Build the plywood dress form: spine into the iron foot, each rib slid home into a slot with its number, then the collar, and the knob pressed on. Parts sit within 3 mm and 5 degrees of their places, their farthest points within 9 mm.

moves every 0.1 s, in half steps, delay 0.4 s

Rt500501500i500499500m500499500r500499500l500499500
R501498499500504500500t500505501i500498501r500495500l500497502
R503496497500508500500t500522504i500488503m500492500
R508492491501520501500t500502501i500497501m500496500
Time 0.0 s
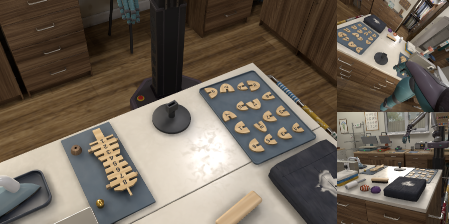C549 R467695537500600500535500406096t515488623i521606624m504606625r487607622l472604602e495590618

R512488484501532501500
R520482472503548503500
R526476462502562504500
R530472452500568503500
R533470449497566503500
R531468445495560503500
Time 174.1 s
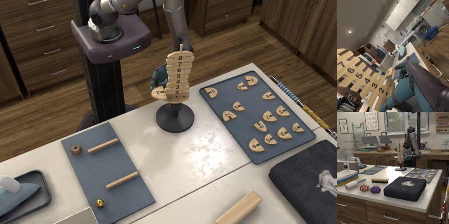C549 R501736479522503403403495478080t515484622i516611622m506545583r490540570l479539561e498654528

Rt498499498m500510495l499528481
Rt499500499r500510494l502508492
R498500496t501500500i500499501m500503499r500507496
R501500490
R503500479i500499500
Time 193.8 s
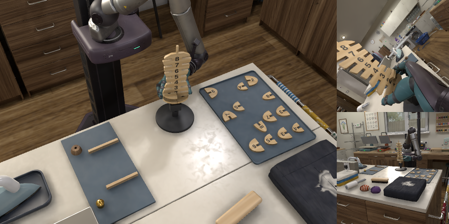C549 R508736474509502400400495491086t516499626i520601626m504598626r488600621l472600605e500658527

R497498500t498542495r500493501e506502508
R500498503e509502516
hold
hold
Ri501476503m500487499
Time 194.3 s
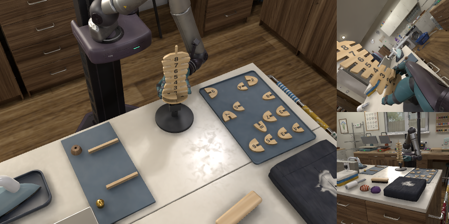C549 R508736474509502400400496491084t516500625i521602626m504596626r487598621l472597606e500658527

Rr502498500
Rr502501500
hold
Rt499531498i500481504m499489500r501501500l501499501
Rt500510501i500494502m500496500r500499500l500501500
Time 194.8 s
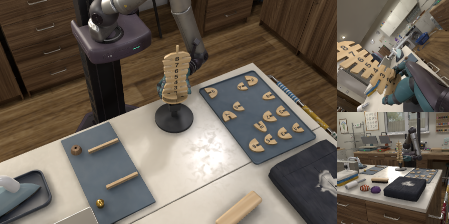C549 R508736474509502400400496491083t515501625i521602625m505597627r486594622l472597606e501658529

Rt500498500i500501500m500501500r500501500
Rt500496500i500502499m500503500r500503500l500503499
R499500501t500496500i500504498m500505500r500505500l500504498
Rl500504498
hold
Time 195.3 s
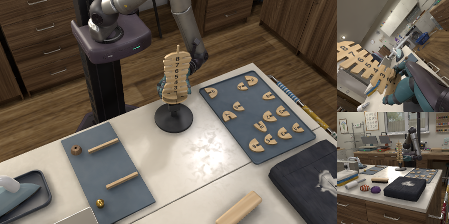C549 R508736474509502400400495491085t514501625i522603625m505598627r486595622l472597606e501658529

Ri500504498
R497498503t500496499i500506497m500502500r500506500l500503498
R496498507t501494498i500507496m499503499r501507500l500507496
R497498516t501494498i500506497l500505497
R495498530t501495499i500501500m499502499l500503499e509496526
R494498546i500499500e512494546
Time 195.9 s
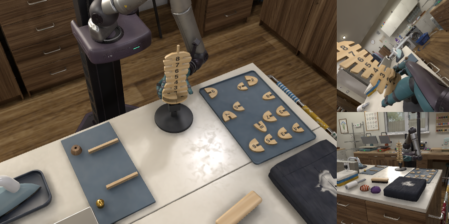C549 R508736474509502400401495491093t514496625i522605624m505603627r486600622l472602604e501658529

R490496556l500499501e511492550
R489496557503500500500i500499500l500499501
R488498546504498498500
R490500532507498498500
R492500517
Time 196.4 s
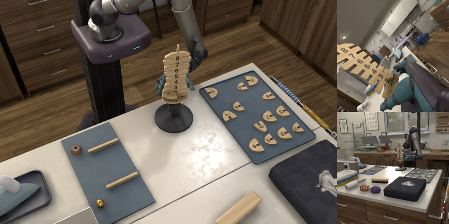C549 R508736478509502400401495491096t515488623i521607624m504606625r487607622l472605601e502657532

hold
hold
hold
hold
B501503500
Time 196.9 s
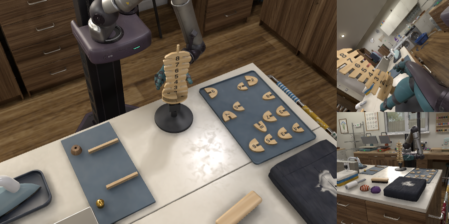C549 R507736486510505401401496490096t515488623i521606624m504606625r487607622l472604602e502655538

B502512500
B505524500
B508537500
B510548500
B511556500
B512561501
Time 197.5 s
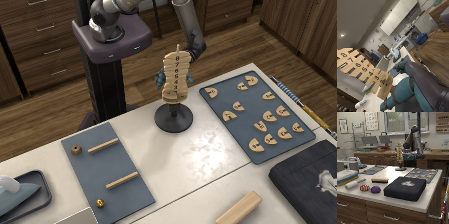C549 R509736487510506401401496490096t515488623i521606624m504606625r487607622l472604602e504655538

B513563501
B513563500
B513560500
B512555500
B510546501
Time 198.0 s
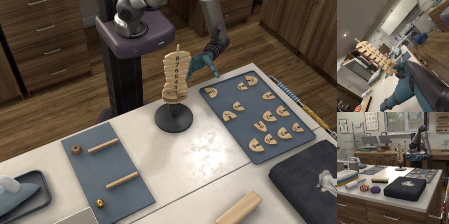C549 R536736496510505401401496490096t515488623i521606624m504606625r487607622l472604602e528655546

B507536500
B504524500
B502511500
hold
hold
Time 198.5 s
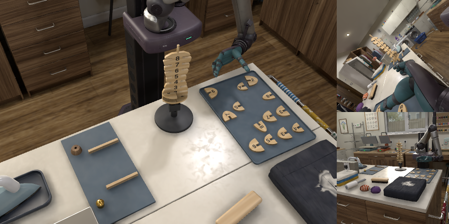C549 R564736504510505401401496490096t515488623i521606624m504606625r487607622l472604602e557655555

hold
hold
hold
hold
hold
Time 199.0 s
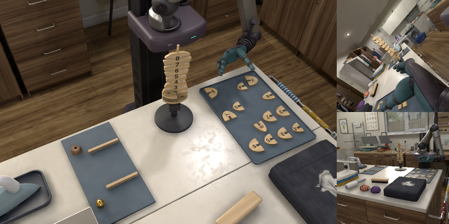C549 R567736505510506401401496490096t515488623i521606624m504606625r487607622l472604602e563655557

R499500501503500503500
R500500503506498508500
R504504504514496518500
R509506505523494529500
R513508506532492539500
R517510508539490549500
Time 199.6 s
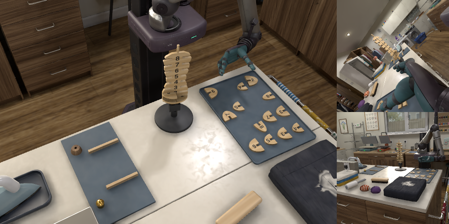C549 R568736506510506401401496489096t515488623i521606624m504606625r487607622l472604602e563655557

R520512507545488554500
R523512507547488558500
R523512507547486561500
R524512506549486563500
R524512506547486564500
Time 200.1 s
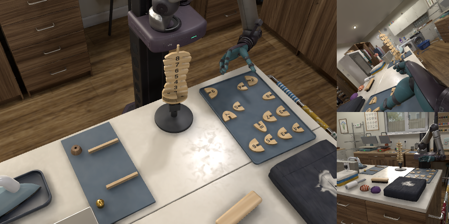C549 R570738507511523403404479484096t515488623i521606624m504606625r487607622l472604602e562653557

R524514506547486564500
R524514506547484564500
R526514507549484563500
R524514506549484563500
R524516506549482563500
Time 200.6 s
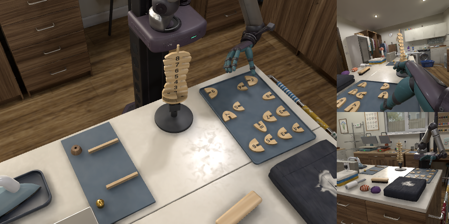C549 R575742508505552415418454467096t515488623i521606624m504606625r487607622l472604602e558650555

R524516506549482563500
R524518506549480563500
R524518506549480563500
R526520504550480561500
R524520506549480560500
